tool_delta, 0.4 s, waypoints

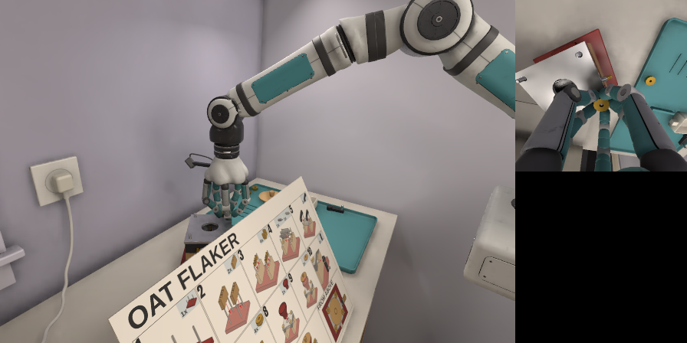R -63 355 639, 0 100 0, 95 0 33, 21, tips 0 -18 146, 14 -11 145, 16 10 146, -5 18 146, -18 0 146. Base. Camera 1259, 1 36 93, 100 -4 0

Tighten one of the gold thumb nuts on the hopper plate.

R500501499500500500507t500496499i505500500m502505500r497504499l496497499 B500500500
